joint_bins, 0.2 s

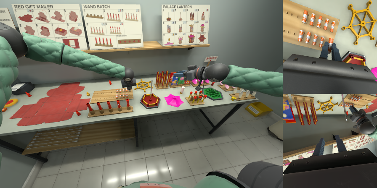R joints 121 87 -122 138 52 -30 42, 649 -331 303, 78 46 -42, -51 86 0, 36. L joints 108 21 -124 106 71 -57 -83, 801 -9 101, 42 0 -91, 8 -100 4, 12. Torso joints 627. Base. Camera 144 -17 614, 74 -11 -67, -15 -99 0

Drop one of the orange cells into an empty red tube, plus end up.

128 128 128 128 128 128 128 84 127 138 139 138 126 123 180 0 128 128 128 128
